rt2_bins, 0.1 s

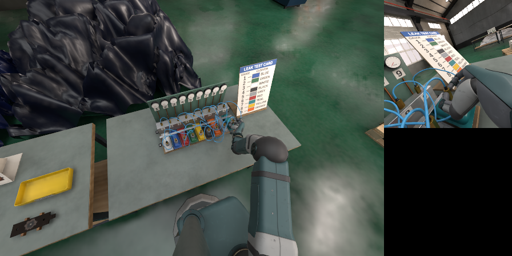R 403 616 878, -9 93 -36, 98 14 12, 2, tips 20 35 106, 19 58 106, 7 45 63. Base. Head 70 60. Camera -38 235 1643, 17 47 -87, 94 -34 0

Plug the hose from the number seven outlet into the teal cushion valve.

0 128 128 125 129 125 129 255 128 128 128 128 128 128 128 128 128 128 128 128 128 128
